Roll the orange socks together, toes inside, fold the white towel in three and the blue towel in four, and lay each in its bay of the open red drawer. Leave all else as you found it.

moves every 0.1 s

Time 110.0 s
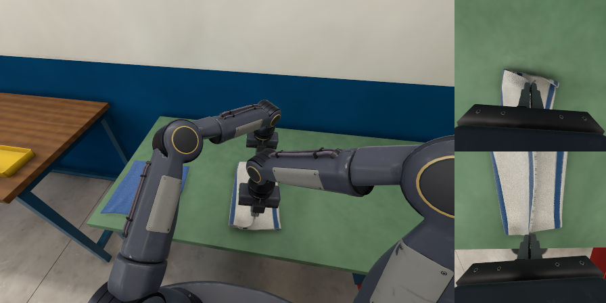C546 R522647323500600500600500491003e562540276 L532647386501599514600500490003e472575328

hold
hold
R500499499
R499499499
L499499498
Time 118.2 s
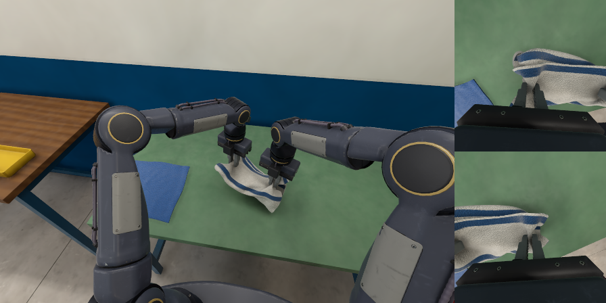C546 R540641347500600500582500443008e564544283 L506641370500600500582500443014e447563322

hold
R500499499
hold
L500499499500498500500
hold
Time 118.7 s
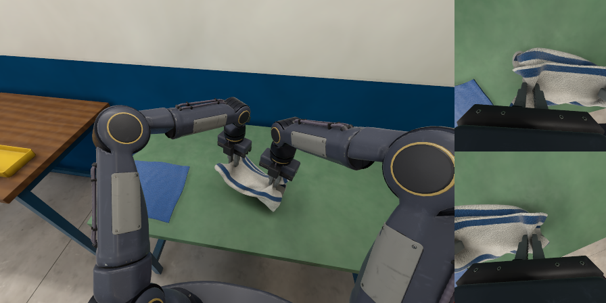C546 R540641347500600500582500443008e564544283 L506641370500600500583500444014e447563321

hold
B500500499
B499499494
B498497485
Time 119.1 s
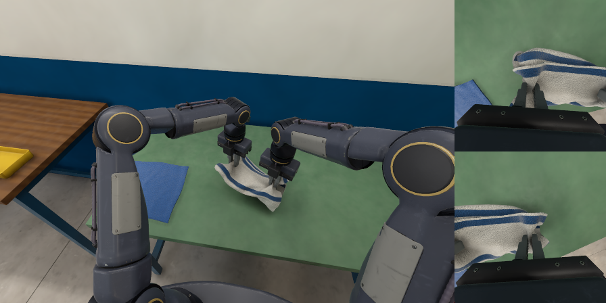C546 R540641347500600500582500443008e564544283 L506641370500600500583500444014e447563321

B496495476
B495493468
B494492459
B493490451
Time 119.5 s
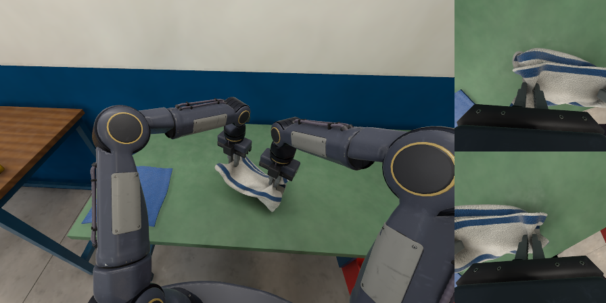C546 R540641347500600500582500443008e562544284 L506641370500600500583500444014e445563321

L500500499500500501500 B492489445
B490488438
B489487433
L500499498500502500500 B489486428
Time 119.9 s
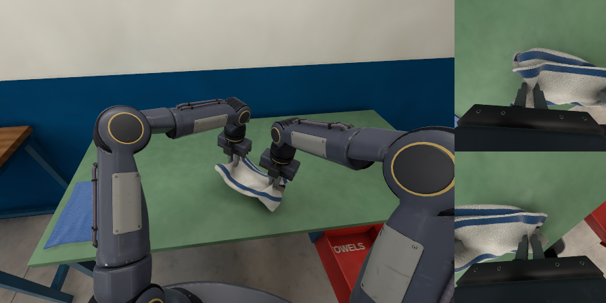C546 R540641347500600500583500444008e562544285 L506641370499600500583501445013e445563321

B489485425
B487485420
L501498499501501500500 B487485420
B487484419
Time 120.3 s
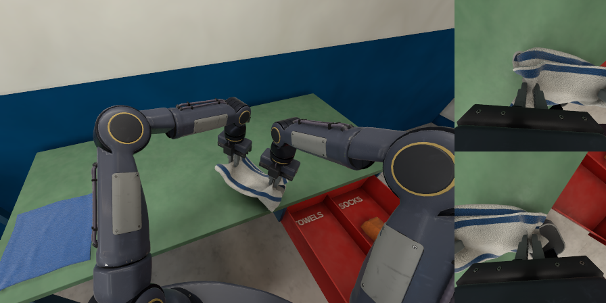C546 R540641347500600500583500444008e561544285 L506641370499600500583501444013e444563320

B487484418
L500500499 B488484420
B488484420
R500499499500501500500 B488485423
